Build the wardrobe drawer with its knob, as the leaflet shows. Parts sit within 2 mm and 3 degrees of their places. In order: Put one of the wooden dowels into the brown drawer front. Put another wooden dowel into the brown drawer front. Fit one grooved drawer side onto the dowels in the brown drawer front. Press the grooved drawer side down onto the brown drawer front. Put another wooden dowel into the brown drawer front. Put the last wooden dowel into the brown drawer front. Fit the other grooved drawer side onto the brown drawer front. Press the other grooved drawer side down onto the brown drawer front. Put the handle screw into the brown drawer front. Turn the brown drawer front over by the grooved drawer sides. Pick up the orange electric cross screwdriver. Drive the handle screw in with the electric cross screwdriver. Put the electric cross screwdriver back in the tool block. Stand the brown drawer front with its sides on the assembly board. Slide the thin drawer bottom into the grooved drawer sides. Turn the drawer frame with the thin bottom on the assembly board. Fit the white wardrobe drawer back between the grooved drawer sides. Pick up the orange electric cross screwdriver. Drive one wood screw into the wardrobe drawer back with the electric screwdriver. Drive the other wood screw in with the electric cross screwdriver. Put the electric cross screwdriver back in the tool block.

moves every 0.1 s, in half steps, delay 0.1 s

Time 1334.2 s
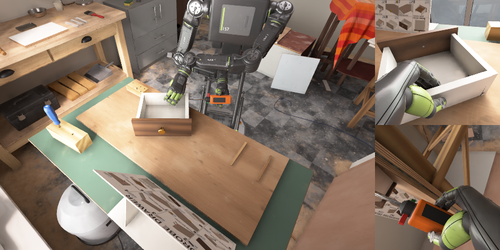C548 R547675459483454413506588453035t511521624i523571625m505572625r490543556l478542551e496672554 L478672459445584496501505600008t515464624i520440626m503440625r488418623l470412610e581629477

hold
hold
hold
hold
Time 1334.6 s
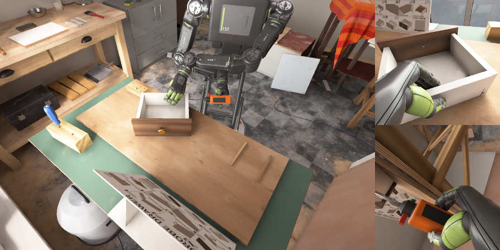C548 R547675459483454413506588453035t511521624i523571625m505572625r490543556l478542551e496672554 L478672459445584496501505600008t515464624i520440626m503440625r488418623l470412610e581629477

hold
hold
hold
hold
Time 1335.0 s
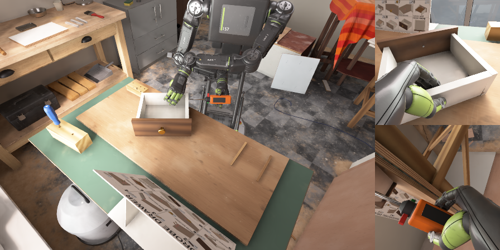C548 R547675459483454413506588453035t511521624i523571625m505572625r490543556l478542551e496672554 L478672459445584496501505600008t515464624i520440626m503440625r488418623l470412610e581629477

hold
R484494498
hold
hold
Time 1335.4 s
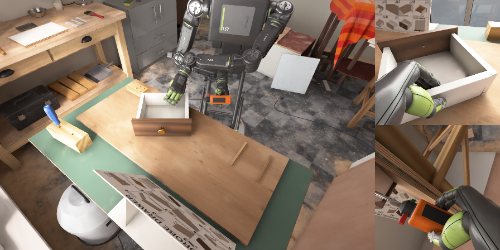C548 R547675459483454413506588453035t511521624i523571625m505572625r490543556l478542551e496672554 L478672459445584496501505600009t516464624i520440626m503440625r488418623l470412610e581629477

hold
hold
hold
R484496498
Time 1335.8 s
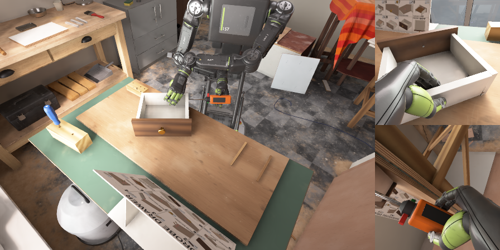C548 R547675459483454413506588453035t511521624i523571625m505572625r490543556l478542551e496672554 L478672459445584496501505600009t516464624i520440626m503440625r488418623l470412610e581629477

hold
hold
hold
hold
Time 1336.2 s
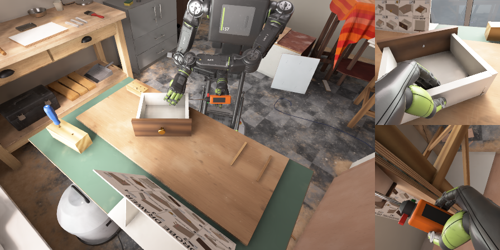C548 R547675459483455413506588453035t511521624i523571625m505572625r490543556l478542551e496672554 L478672459445584496501505600009t516464624i520440626m503440625r488418623l470412610e581629477

hold
hold
R484496498
hold
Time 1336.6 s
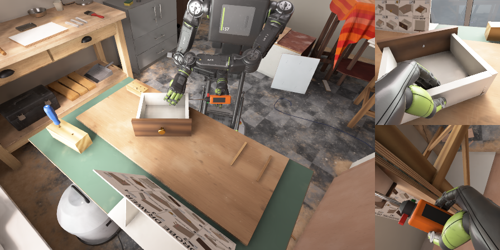C548 R547675459483455413506588453035t511521624i523571625m505572625r490543556l478542551e496672554 L478672459445584496501505600009t516464624i520440626m503440625r488418623l470412610e581629477

hold
hold
hold
hold
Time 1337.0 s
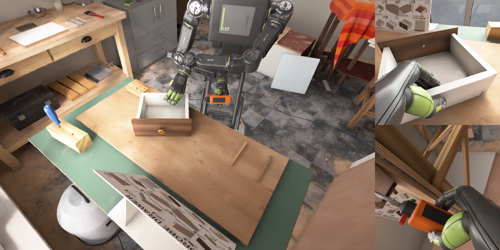C548 R546675459483455413506588453035t511521624i523571625m505572625r490543556l478542551e496672554 L478672459445584496501505600008t516464624i520440626m503440625r488418623l470412610e581629477

hold
hold
hold
hold
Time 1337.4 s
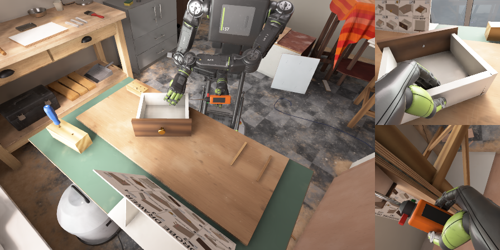C548 R546675459483455413506588453035t511521624i523571625m505572625r490543556l478542551e496672554 L478672459445584496501505600008t516464624i520440626m503440625r488418623l470412610e581629477

hold
hold
hold
hold
